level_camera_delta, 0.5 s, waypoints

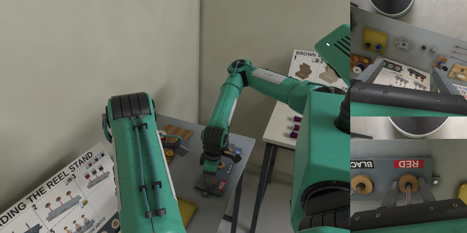R 114 819 784, -1 100 -1, -30 -1 -95, 44. L -87 476 419, 0 100 0, -37 0 -93, 110. Base. Camera 1644, -2 55 83, 100 3 0

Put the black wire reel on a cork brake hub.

R500484501500500500514 L500500500500500500500 B500500500
